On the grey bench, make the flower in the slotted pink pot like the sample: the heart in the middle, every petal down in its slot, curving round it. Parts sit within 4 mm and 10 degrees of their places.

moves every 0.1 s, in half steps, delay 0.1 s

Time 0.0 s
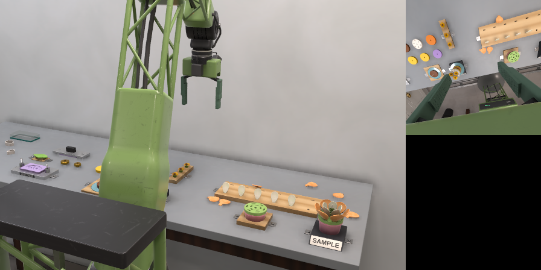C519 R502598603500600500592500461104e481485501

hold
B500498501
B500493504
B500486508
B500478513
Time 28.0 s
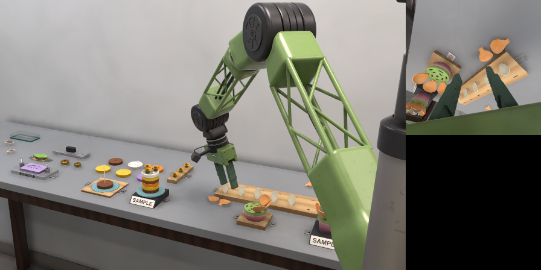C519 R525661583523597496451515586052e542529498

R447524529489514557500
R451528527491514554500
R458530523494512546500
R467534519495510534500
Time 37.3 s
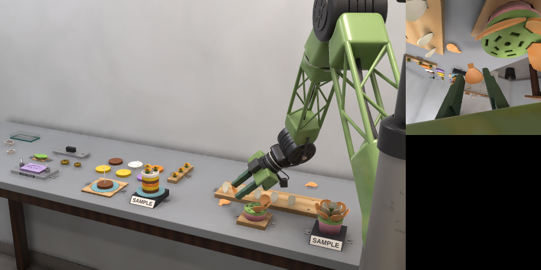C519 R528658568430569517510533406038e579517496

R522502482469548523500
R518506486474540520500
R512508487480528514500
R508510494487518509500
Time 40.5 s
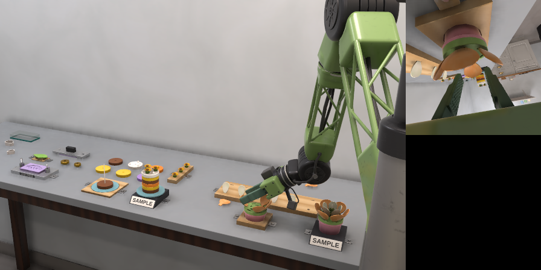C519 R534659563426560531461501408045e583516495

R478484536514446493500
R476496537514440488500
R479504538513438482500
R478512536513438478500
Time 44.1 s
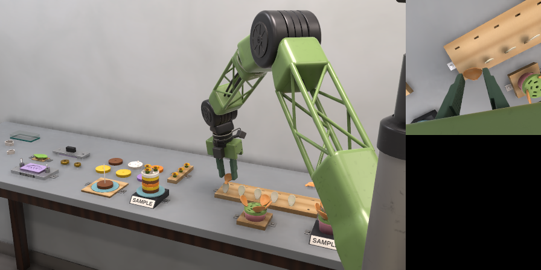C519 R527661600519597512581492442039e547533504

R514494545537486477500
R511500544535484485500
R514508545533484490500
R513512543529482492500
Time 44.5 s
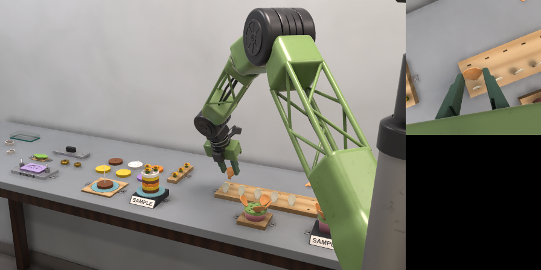C519 R530660610529587540586495449039e543531501

R509522540525482496500
R507532532518484500500
R505534520509488500500
R503526510
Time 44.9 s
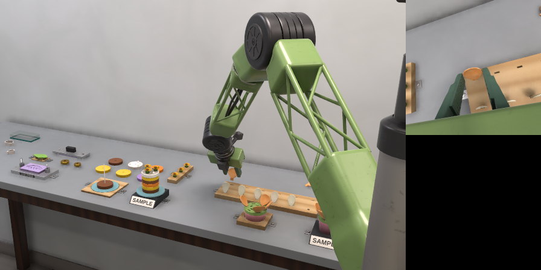C519 R532665617525579556591500459039e544534504

R502512504500498500500
R500504500
R500500500
hold
hold
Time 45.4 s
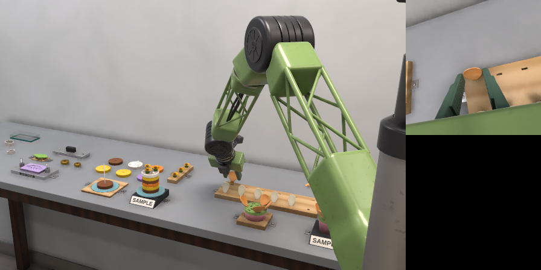C519 R532668618524579557592500461039e544536505

hold
R500504500502500499500
R499506498504498498500
R497508499
R500508500
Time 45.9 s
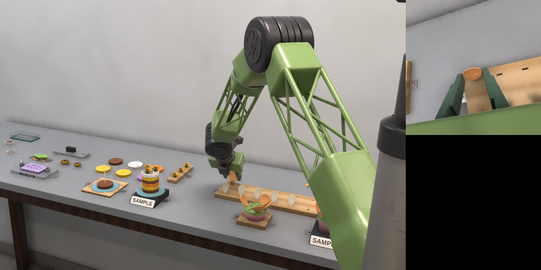C519 R532668618525578558592500461039e544536505

R500510500
R500510500
R500508500
hold
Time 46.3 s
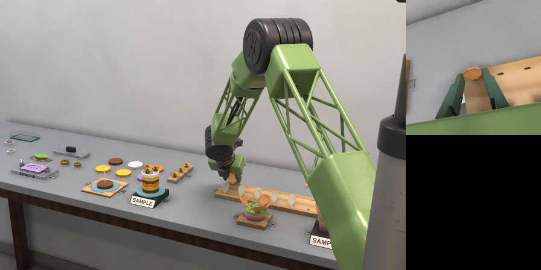C519 R532670618525578558592500461039e543537506

hold
R500500500
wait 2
R500500500500500500507
hold
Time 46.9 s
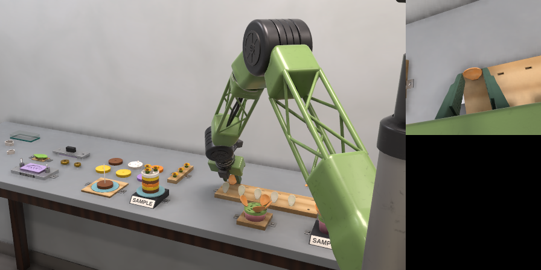C519 R532671618524578558592500461039e543538507

hold
hold
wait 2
R500496500
R500492500
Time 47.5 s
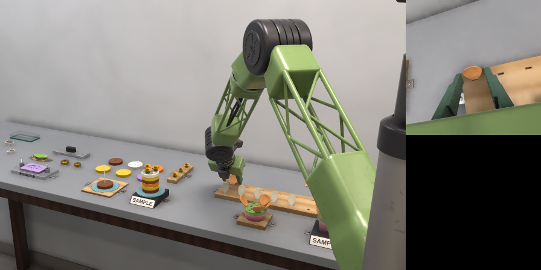C519 R532671618525578558592500461046e543538507

R500488500500502500469
R500486500499510503500
R500486500500522504500
R503488501501538506500
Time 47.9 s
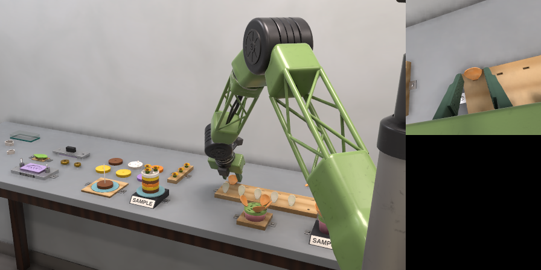C519 R532669618526578557591501458038e543537506

R504494503498554510500
R504496504496566515500
R504496503495572521500
R503498501489574523500
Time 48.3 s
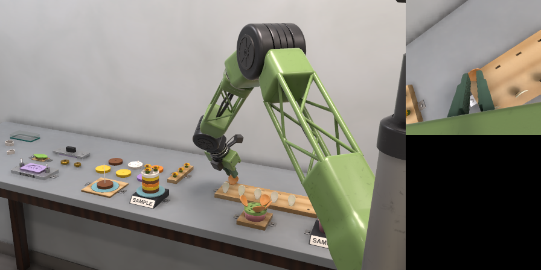C519 R533666619539581544568507427015e540541508

R503498501485574528500
R503502501480572531500
R501500502475570535500
R499502503472566539500
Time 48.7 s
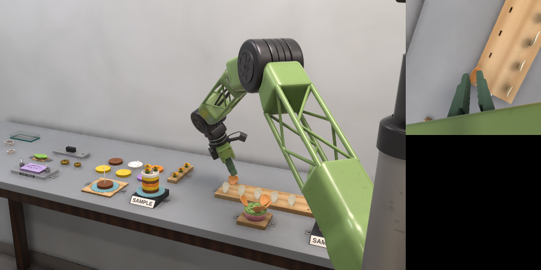C519 R533666619537592512518506402015e542551516

R498502501469558540500
R498502501468550539500
R498504501471540535500
R500502500475530531500
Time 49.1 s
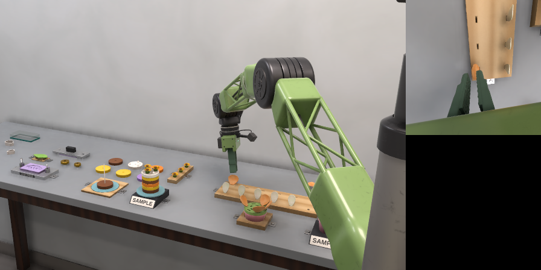C519 R533666619507598480474482405015e553563527

R500504500480520523500
R500506500487512513500
R499504498494506505500
hold
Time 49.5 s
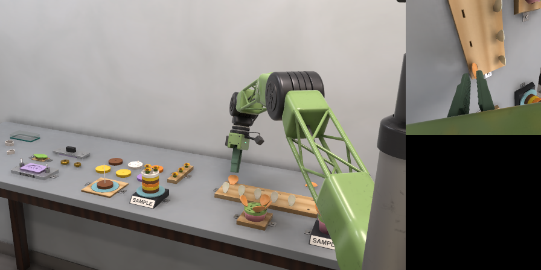C519 R532667619486593466464463414015e561572533

hold
hold
hold
R499508498499500503500
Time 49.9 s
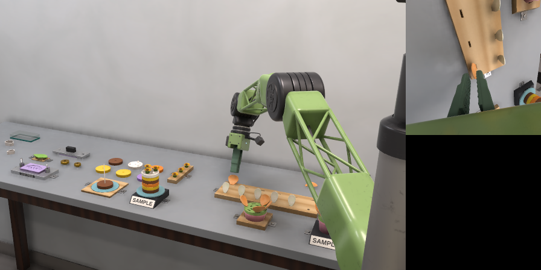C519 R532667619485593465463462415015e561572533

R500518496500502504500
R499522494
R496516493
R497512495
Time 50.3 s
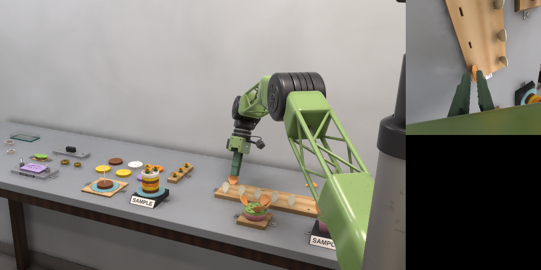C519 R532670618483592465463462415015e562572533

R500508496500500500485
hold
hold
hold
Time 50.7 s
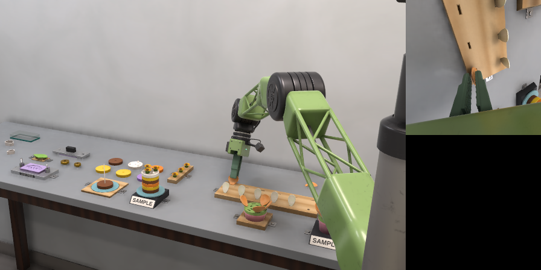C519 R532672617483592465463462415005e562572533

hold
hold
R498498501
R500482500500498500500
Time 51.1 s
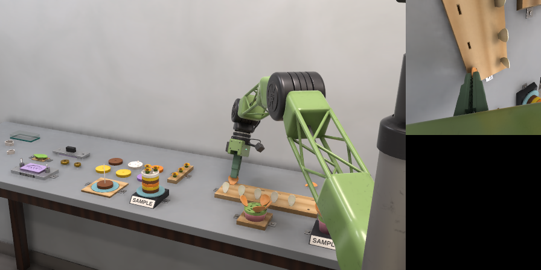C519 R532672617483592466463462415003e562572533

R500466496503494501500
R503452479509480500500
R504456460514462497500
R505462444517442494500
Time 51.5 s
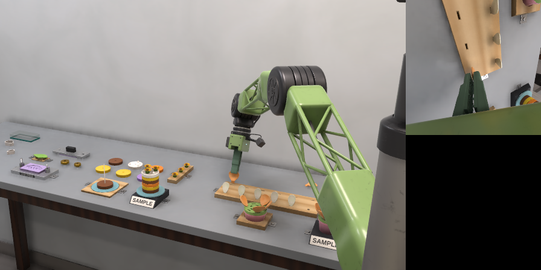C519 R532666615486593467469464412005e561565529

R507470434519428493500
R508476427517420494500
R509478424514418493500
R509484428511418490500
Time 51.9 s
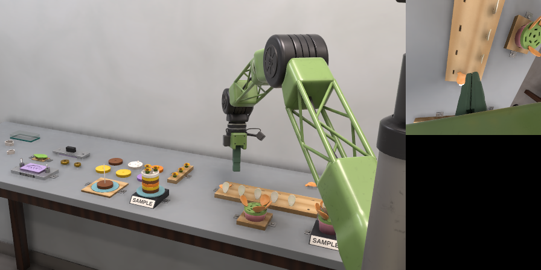C519 R533659601503597478516478404000e556544515

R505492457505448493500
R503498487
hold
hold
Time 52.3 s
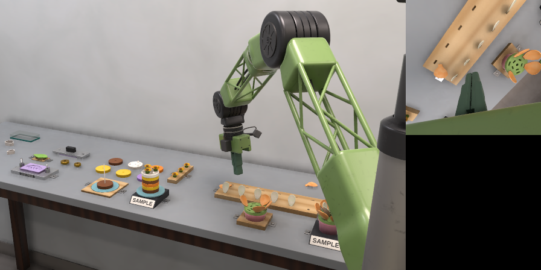C519 R535657592515598487551481416000e553533506

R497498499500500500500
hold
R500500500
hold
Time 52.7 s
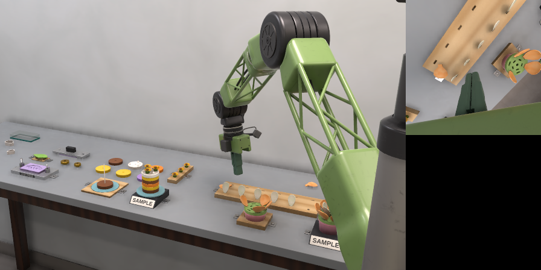C519 R534657591515598487551481416000e552533506

R499498503501502497518
R499494512504504487500
R499494525510508475500
R498502541518514460500
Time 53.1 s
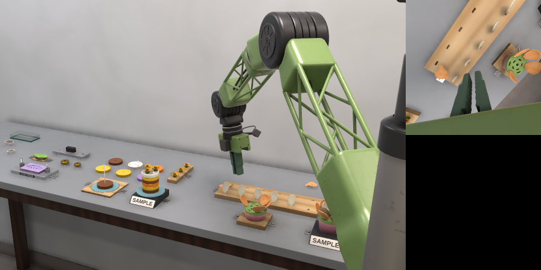C519 R535656593519597488549480415016e551534506

R502512553525520447500
R499522561533522441500
R501528560540520442500
R499532552539514449500
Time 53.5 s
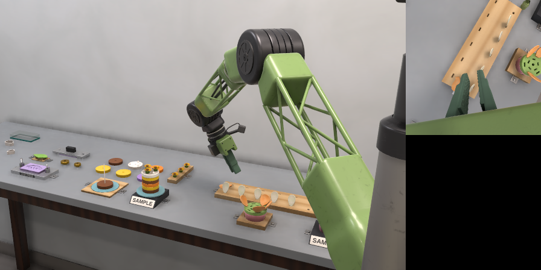C519 R535658603551586499529481406018e538545511

R499534538531510460500
R501534524520506474500
R500528513511502486500
R501516506
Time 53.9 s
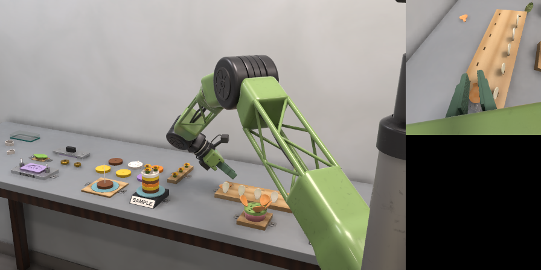C519 R535665612574566510517496402018e527561516

hold
hold
R501506497503498501500
R501510497504498503500
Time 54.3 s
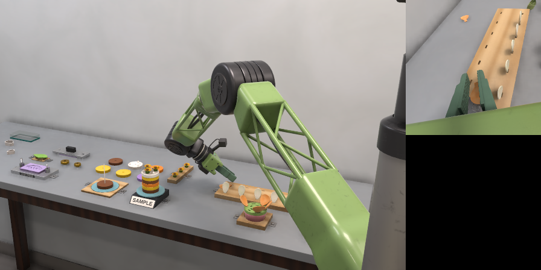C519 R535667613576564511517497402018e526563517

R501514497
R502518499
R500520500
R500516500
